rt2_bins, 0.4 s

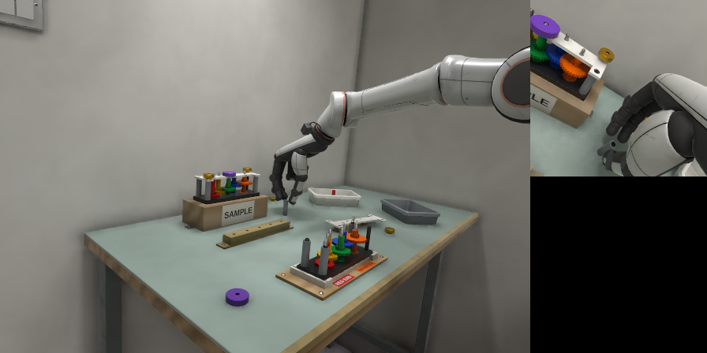R 802 300 860, 4 3 -100, 84 54 5, 21, tips 21 45 177, 34 87 178, 9 88 178, -14 57 94, -30 55 85. Base. Camera -83 515 1065, 97 -16 -17, -15 -99 7

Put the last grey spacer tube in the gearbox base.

0 128 128 122 128 128 128 215 128 128 128 128 128 128 128 128 128 128 128 128 128 128 128 128 128 128
